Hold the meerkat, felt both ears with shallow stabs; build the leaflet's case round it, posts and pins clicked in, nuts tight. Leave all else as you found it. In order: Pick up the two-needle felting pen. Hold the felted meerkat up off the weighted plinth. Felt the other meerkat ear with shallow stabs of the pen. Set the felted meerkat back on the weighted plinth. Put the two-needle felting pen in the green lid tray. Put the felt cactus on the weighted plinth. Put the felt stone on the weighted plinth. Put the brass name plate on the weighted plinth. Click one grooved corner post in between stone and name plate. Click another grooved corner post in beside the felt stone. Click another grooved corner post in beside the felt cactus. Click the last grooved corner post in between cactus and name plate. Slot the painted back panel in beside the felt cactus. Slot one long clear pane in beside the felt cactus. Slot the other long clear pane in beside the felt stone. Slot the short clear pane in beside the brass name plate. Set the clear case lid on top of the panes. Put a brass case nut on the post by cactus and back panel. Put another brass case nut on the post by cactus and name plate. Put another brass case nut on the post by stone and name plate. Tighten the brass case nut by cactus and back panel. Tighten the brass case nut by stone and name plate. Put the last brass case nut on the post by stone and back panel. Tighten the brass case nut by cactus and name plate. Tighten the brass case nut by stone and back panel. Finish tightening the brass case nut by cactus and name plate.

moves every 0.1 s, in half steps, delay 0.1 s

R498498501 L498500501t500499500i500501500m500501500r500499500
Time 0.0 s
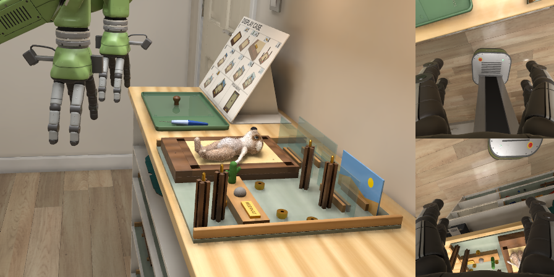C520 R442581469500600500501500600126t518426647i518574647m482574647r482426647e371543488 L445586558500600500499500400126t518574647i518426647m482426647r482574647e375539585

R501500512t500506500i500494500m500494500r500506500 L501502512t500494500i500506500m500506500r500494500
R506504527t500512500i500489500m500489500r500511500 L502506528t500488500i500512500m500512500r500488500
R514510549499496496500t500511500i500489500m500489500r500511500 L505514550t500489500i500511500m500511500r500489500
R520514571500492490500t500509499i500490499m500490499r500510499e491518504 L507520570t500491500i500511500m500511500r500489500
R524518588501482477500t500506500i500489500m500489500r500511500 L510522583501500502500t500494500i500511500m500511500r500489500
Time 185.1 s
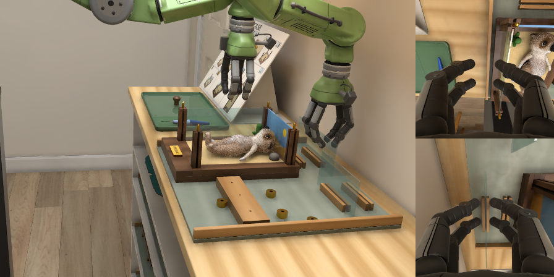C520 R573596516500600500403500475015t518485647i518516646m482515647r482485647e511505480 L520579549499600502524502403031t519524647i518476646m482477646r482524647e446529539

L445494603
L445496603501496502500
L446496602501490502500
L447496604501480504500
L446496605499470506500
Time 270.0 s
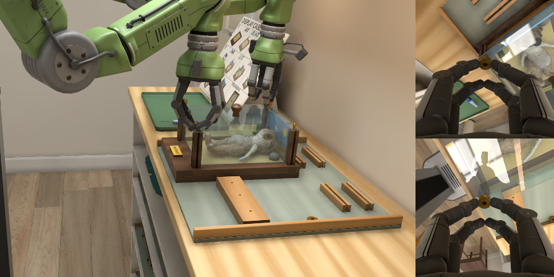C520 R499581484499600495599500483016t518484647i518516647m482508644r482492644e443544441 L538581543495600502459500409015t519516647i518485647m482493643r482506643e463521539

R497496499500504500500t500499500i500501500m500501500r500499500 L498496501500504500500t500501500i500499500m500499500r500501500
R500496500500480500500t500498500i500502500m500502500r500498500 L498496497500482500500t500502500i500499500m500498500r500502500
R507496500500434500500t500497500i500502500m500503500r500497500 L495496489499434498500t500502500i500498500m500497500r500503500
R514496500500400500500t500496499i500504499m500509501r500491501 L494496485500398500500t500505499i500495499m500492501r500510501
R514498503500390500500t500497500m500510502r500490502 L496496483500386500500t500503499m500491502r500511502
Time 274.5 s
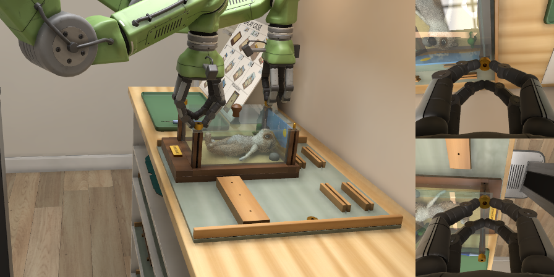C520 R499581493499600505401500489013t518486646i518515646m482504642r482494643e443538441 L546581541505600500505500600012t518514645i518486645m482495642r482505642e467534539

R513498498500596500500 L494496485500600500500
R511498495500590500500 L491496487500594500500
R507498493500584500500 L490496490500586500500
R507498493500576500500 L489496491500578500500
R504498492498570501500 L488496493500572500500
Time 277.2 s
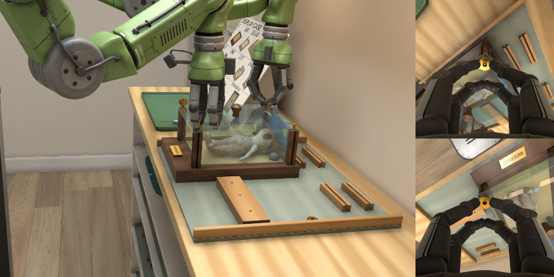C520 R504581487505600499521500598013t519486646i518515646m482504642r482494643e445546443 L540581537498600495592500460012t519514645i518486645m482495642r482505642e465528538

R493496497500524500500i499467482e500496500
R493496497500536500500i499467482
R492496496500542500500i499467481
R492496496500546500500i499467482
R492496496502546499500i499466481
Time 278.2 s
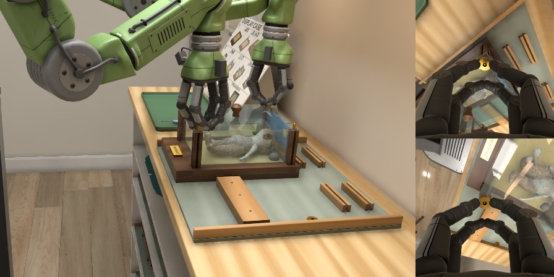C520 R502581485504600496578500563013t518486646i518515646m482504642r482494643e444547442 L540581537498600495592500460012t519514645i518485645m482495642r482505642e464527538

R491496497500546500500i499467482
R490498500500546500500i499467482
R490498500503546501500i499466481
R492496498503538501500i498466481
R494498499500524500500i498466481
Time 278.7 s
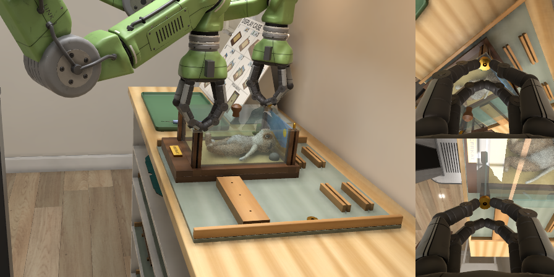C520 R501581484502600495597500525013t518486646i518515646m482504642r482494643e443545441 L540581537498600495592500460012t519514645i518486645m482495642r482505642e464527538

R498498501500492500500i498466481
Ri498466481
Ri498466481
Ri498466481
Ri498466481
Ri498467481r500521487 L496498501500504500500
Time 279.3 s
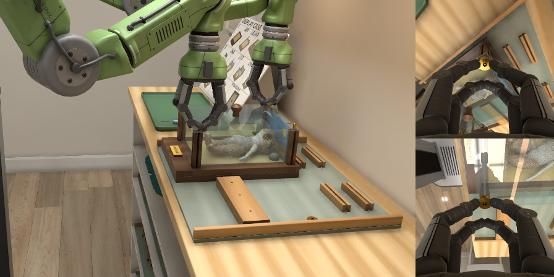C520 R501581484501600495597500523013t518486646i518515646m482504642r482494643e443545441 L540581537498600495592500460012t519514645i518486645m482495642r482505642e464527538

Ri498467481 L496498501500514500500
Ri498466481 L494498502500524500500
Ri498466481 L492498503500534500500
R497498499500500500500i498466481 L497498499500494500500
Ri497466481
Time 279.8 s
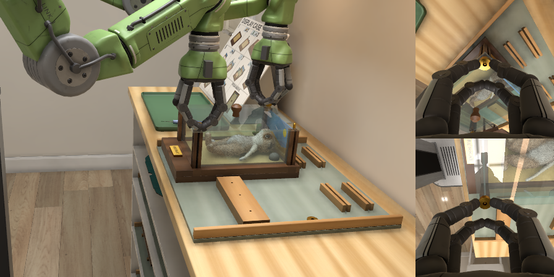C520 R501581484501600495597500523013t518486646i518515646m482504642r482494643e443545441 L539581537497600495584500445012t520514645i518485645m482495642r482505642e464526538

Ri497466481
Ri497466481
Ri497466481
Ri497466481 L497498499500504500500
Ri497466481 L496498501500514500500
Ri497466481 L494498502500524500500
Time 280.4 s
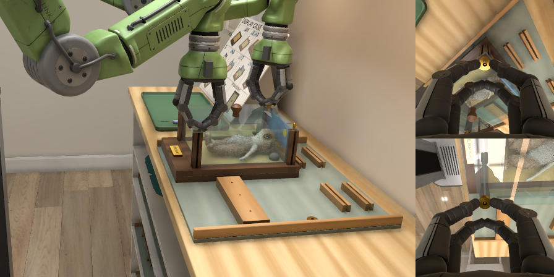C520 R501581484501600495597500523013t518486646i518515646m482504642r482494643e443545441 L540581537497600495588500453012t520514645i518486645m482495642r482505642e465527538

Ri497466481 L493498505500534500500
Ri497466481 L493498505502540499500
Ri497466481 L493498505502542499500
Ri497466481 L493498505500540500500
R497498499500500500500i497466481 L499498498500492500500
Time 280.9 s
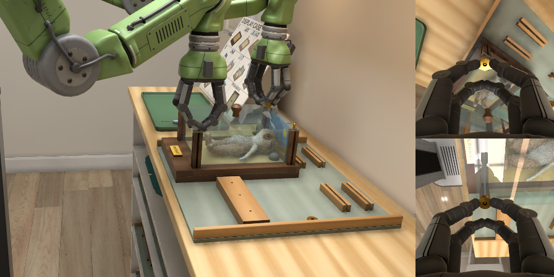C520 R501581484501600495597500523013t518486646i518515646m482504642r482494643e443545441 L539581538496600497570501429012t521514645i518485645m482495642r482505642e464526538

Ri497466481 L501498497
Ri497466481 Lt497467480i501547464
Ri496466481 Li501547464
Ri496466481 Li501547464
Ri496466481 L497498499500504500500i502547464
Ri496466481 L496498501500514500500i502547464
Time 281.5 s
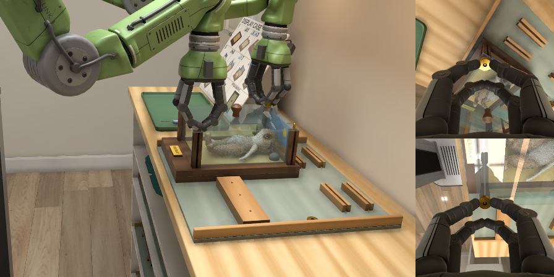C520 R501581484501600495597500524013t518486646i518515646m482504642r482494643e443545441 L539581538496600497573501431012t519514645i518485645m482495642r482505642e464526538

Ri496466481 L494498502500524500500i502547464
Ri496466481 L492498503500534500500i502547464
Ri496466481 L490500500500538500500i502546465
R497498499i496466481 L484506494498530501500t500473482i500542468m500535473r500465473
Ri496466481r500522487 L485506493498520501500t500474483i500541470m500534475r500467475
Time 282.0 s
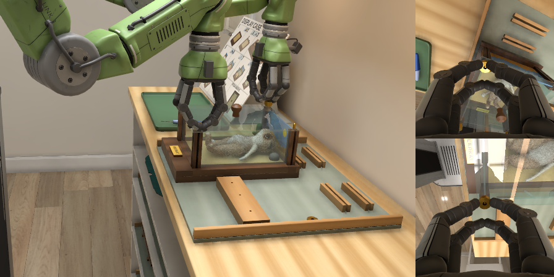C520 R501581484501600495597500524013t518486646i518515646m482504642r482494643e443545441 L539580540497600499553501415004t519509643i518489644m482495642r482505642e464524538

Ri496466481 L487506495498516504500t499475485i500539472m500532477r500468477
Ri496466481 L488506493498514504500i500538473
Ri496466481 L488506493498514504500t498476486i500538474m500531478r500469478
Ri496466481 L487508495499518503500i500537475r500470479
Ri496466481 L488508496499528503500t498477486i500536475m500530479
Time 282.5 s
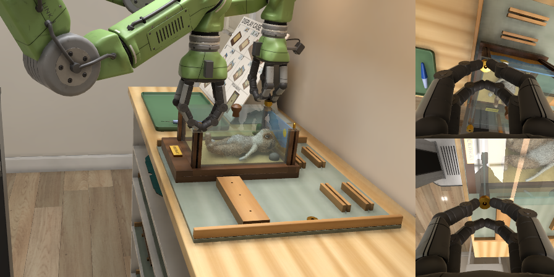C520 R501581484501600495597500524013t518486646i518515646m482504642r482494643e443545441 L539580540496600499540501409003t521509643i518490644m482495642r482505642e464524538

Ri496466481 L486508497498536504500t497478487i500535477m500529481r500471481
Ri496466481 L484508499498540504500m500528481r500472481
Ri496466481 L486508500498542504500t497479488i500534478
Ri495466481 L484508499498544504500i500533478m500527482r500473482
Ri495466481 L483508500499544503500
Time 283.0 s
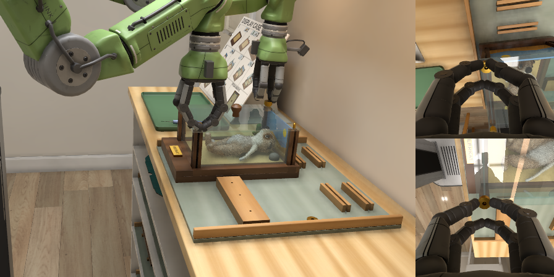C520 R501581484501600495597500524013t518485646i518514646m482504642r482494643e443545441 L539580541497600501507501400001t521508643i518491644m482495642r482505642e464522538

Rt501525487i495466480 L481506501499542503500t497482490i500530481m500526484r500474484
Ri495466480m500477486r500523486 L482506502499542506500t497484491i500529482m500524485r500476485
Ri495466480 L482506502499542506500t497486492i500527483m500523486r500477486
Ri495466480 L481506504501538504500t497488493i500525486m500521488r500479488
Ri495466480 L479506502499524503500t497489494i500523487m500519489r500481489
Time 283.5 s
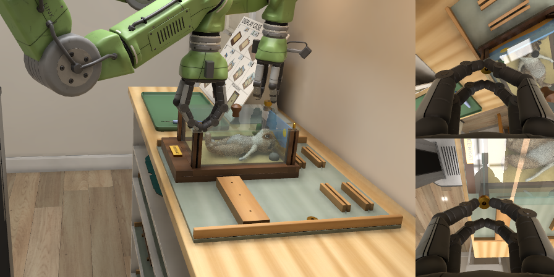C520 R501581484501600495597500524013t518485646i518514646m482504642r482495642e443545441 L540580542497600503468501405000t521506643i518492644m482495642r482505642e464521539

Ri495466480 Lt497491495i500521488m500518490r500482490
Ri495466480 Lt498494496i500519489m500517491r500483491
Ri495466480 Lt498495497i500518490m500515492r500485492
Rt501518492i497475488m500483491r500517491 L486504497t499496498i500517492m500514493r500486493
Rt500506498i499492497m500495498r500505498 L489504498t499502501i500509496m500506497r500494497
R497496499t500499500i500501500m500501500r500499500 L492502498t499512504i500495501m500493502r500507502
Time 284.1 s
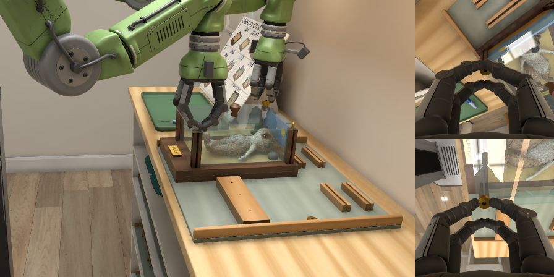C520 R501581484501600495597500524013t518485647i518514646m482505642r482494643e443545441 L539581543497600503462501408000t520504642i518492644m482495643r482505643e463521539

R497496499t500499500i500501500r500499500 Lt499517505i500486503m500484504r500516504
R497492499t500499500i500501500m500501500r500499500 L492500498t499517504i500485503
R497480499t500498500i500501500m500502500r500498500e500476500 L496496498t499510502i500486503
R501472497t500494500i500505500m500509501r500492501e500466500 L500492500t499503501i500494501
R509476492t500496500m500511502r500490502e501472502 L500480500t499500500i500499500m500498500r500502500
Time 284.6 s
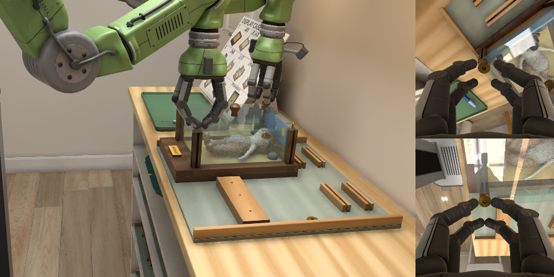C520 R500579484501600495597500523019t518482647i518517647m482507643r482492643e443542441 L538580543496600502462501408028t519522647i518478647m482480647r482520647e463520539

R521488481i500503500m500511503r500490503e505482504 L497472499500496500500
R541502467t501500500i500501500m500507502r500493502e509488506 L491476497500486500500i500502500
R556514454m500505502e516490509 L479486495501470502500
R571522441m500503501e525498512 L469492494501450502500i500501500
R583528434r500498500e538504513 L463496492501432502500
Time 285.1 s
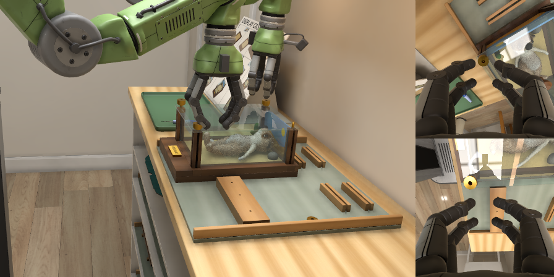C520 R509578477501600495597501523027t518478647i518522647m482520646r482480646e445537443 L536575542495600502473501404029t518522647i518478647m482478647r482522647e462519538

R586532431 L460496491503416501500
R588532430499498498500 L460496491503408501500
R588534430 L461496493501404502500
R586534431 L464498493501404502500
R585532430 L467498494503404501500
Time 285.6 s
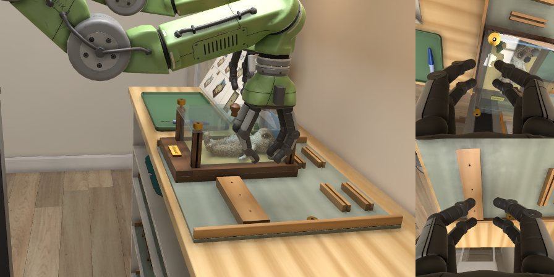C520 R533587459500600495597501524027t519478647i518522647m482522647r482478646e459539445 L526574540495600499549502413028t518522647i518478647m482478647r482522647e453524538

R581530435 L468498493503404501500
R568526447 L469498494501404502500
R551520458 L469496494501404502500
R531518474 L471498496503404501500e473512499
R512518489 L471498496502406499500e470502499
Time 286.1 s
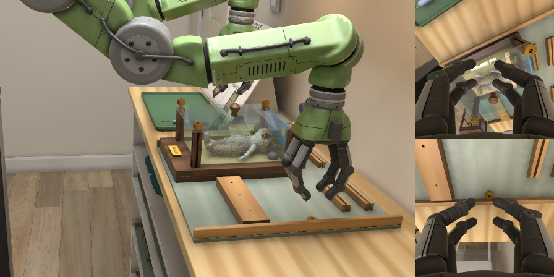C520 R554595443500600495597501524027t519478647i518522647m482522647r482478646e476538443 L518574538496600497599503487028t518522647i518478647m482478647r482522647e445531538

R502510496 L471496496502406499500
L471498496502404499500e474508498
L472498495502404499500e474506498
L475498495500404500500e477506499
L475498495500404500500e479504497
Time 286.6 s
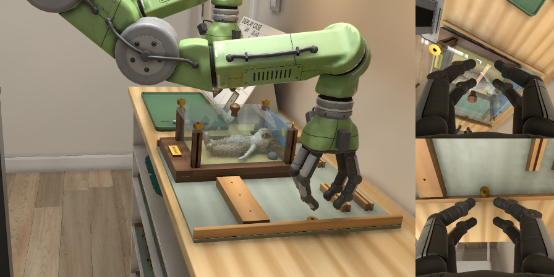C520 R556597441501600495597500524027t519478647i518522647m482522647r482478646e478538442 L511573537501600498571501570028t518522647i518478647m482478647r482522647e436533537

L475498495503404501500e477504499
L474498494503404501500e479502497
L474498494502404499500e480500499
L475496495502404499500e480500499
L475498495502404499500e481498501
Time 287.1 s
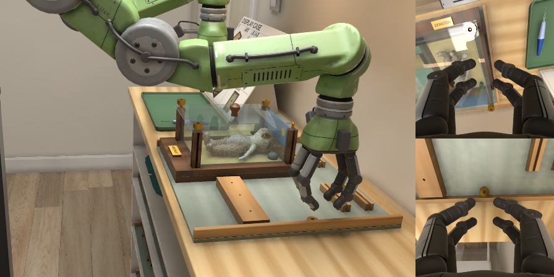C520 R556597441501600495597500524027t519478647i518522647m482522647r482478646e478538442 L505573535503600501487499599028t518522647i518478647m482478647r482522647e429534537

L475498495502404499500e481490501
L472498495503404501500e483488500
L472498495501404502500e484490501
L472498495500404500500e484490501
L472496495502402499500e481486501
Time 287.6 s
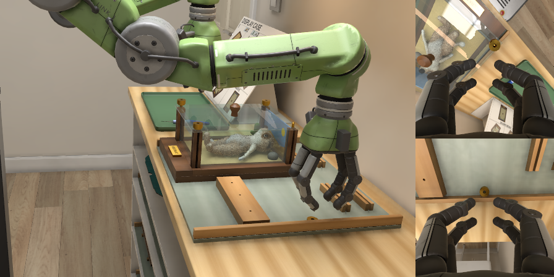C520 R556597441501600495597500524027t519478647i518522647m482522647r482478646e478538442 L497572533500600505409498542028t518522647i518478647m482478647r482522647e423532537

L469496494502404499500e481486501
L467496494502406499500e482496502
L467498494500408500500e484504501
L469498494501418502500
R498498501 L472498495501434502500
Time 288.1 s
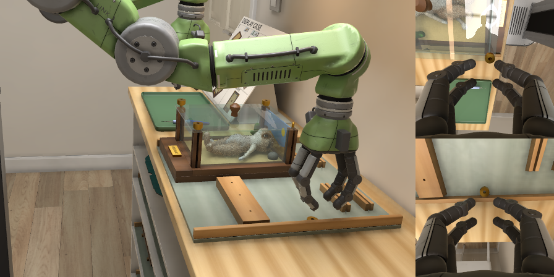C520 R556597441501600495597500524027t519478647i518522647m482522647r482478646e478538442 L490572532497600505407499463028t518522647i518478647m482478647r482522647e418531537

L479504495500458500500
L486510497500478500500
L493506500500490500500
hold
hold
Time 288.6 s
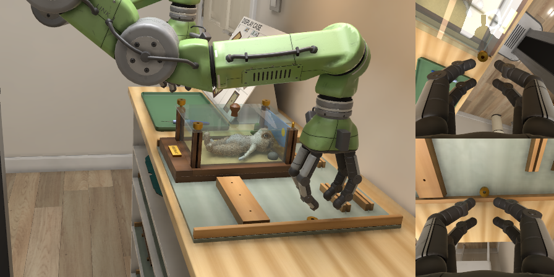C520 R556597441501600495597500524027t519478647i518522647m482522647r482478646e478538442 L485573531495600503427499432028t518522647i518478647m482478647r482522647e415533538

L497500499
Lt500499500
R497510499 L498510501
R498526501 L501526504501500497500
R497538502502498499500 L502534503
R498544501501498497500 L501532502
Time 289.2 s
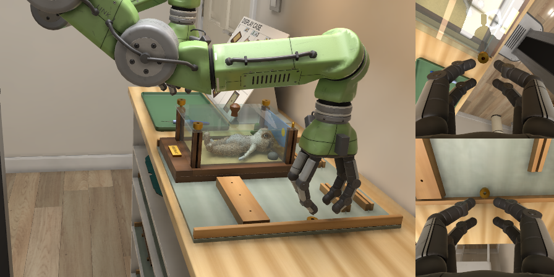C520 R556600441501600495597500524027t519478647i518522647m482522647r482478646e478539442 L485576531495600504427499432028t518521647i518478647m482478647r482522647e415535538

R498540501 L498522501
R498530501 L497510499
R497518499
hold
hold
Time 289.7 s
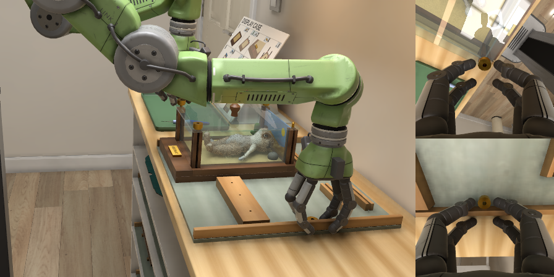C520 R556610442502600495597500525027t519478647i518521647m482522647r482478646e478541442 L486581531496600504427499432027t518521647i518478647m482478647r482522647e415539538

hold
hold
Rt499499500
hold
Ri500501500 L498500501
Rt500499500
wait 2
Rt500503500i500497500m500496500r500503500
Rt500505500i500495500m500495500r500504500
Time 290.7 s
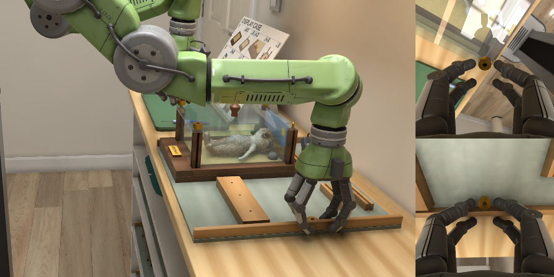C520 R556610442502600495597499525027t518478646i518522646m482522647r482478646e477541442 L486581531496600504427499432027t518521647i518478647m482478647r482522647e415539538

Rm500495500r500504500
Rt500506500i500495500m500495500r500504500
Rt500506500i500495500m500496500r500504500
Rr500504500
Rt500505498i500495498m500495498r500504499
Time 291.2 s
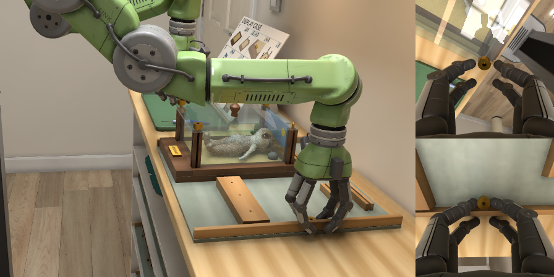C520 R555610442502600495597500525018t518482648i518516647m482514647r482485646e478541442 L486581531496600504427499432027t518521647i518478647m482478647r482522647e415539538

Rt500509496i500490496m500490496r500508497
Rt500512495i500485494m500486494r500512495
hold
R500496500t500512496i500485494r500507497
R500484500i500486494
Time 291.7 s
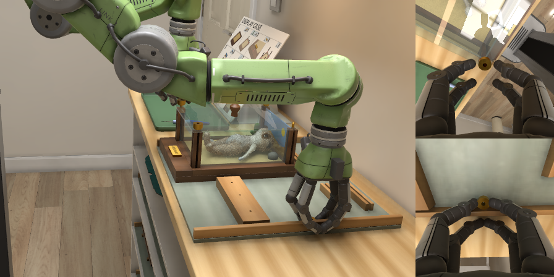C520 R555610442501600495597500525015t518483647i518514646m482505643r482492643e478541442 L486581531496600504427499432027t518521647i518478647m482478647r482522647e415539538

R499472503500494500500
R497470509500478500500
R495474518500462500500
R494476526500446500500
R495474532500432500500
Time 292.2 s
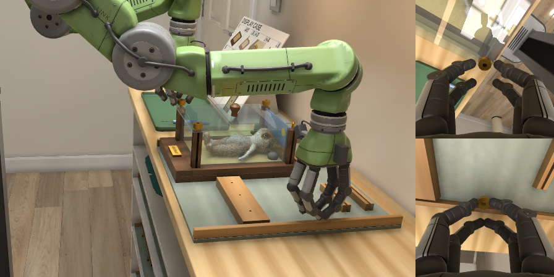C520 R555603444503600496589499545014t518484647i518514646m482505643r482492643e477540443 L486581531496600504427499432027t518521647i518478647m482478647r482522647e415539538

R494478533500426500500
R494480531500424500500
R494482531500422500500
R496480529500420500500
R494482526501420502500
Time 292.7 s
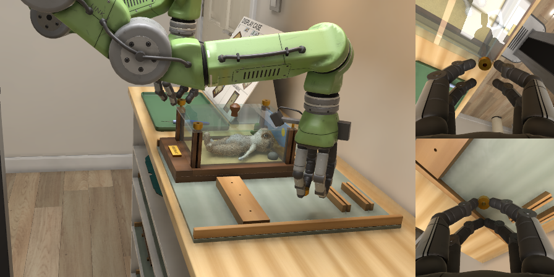C520 R554598453505600498538500593014t518484647i518514646m482505643r482492643e475539445 L486581531496600504427499432027t518521647i518478647m482478647r482522647e415539538

R494484526501422502500
R495484525500422500500
R495484525500422500500
R495486525500422500500
R495486525500420500500
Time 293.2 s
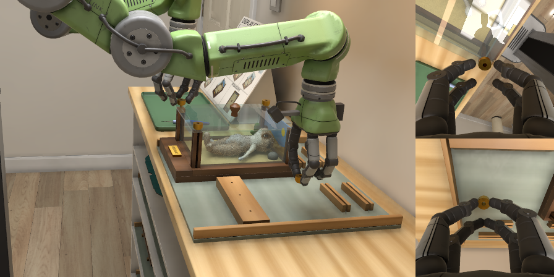C520 R553594460504600502464500593014t518484647i518514646m482505643r482492643e474536446 L486581531496600504427499432027t518521647i518478647m482478647r482522647e415539538

R496484522500420500500
R496486522500422500500
R496486522500422500500
R496484522500422500500
R496486522500422500500e510476508
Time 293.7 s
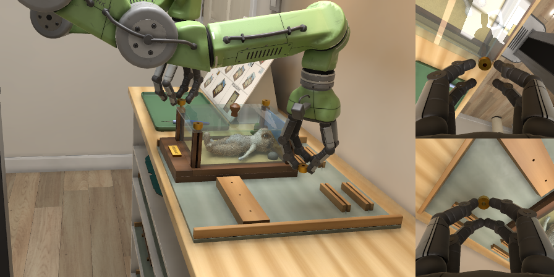C520 R552590467501600504407499537014t518484647i518514646m482505643r482492643e476532449 L486581531496600504427499432027t518521647i518478647m482478647r482522647e415539538

R497486524500422500500
R495486525500420500500
R494486523502420499500
R496486522503422501500
R496486522501422502500
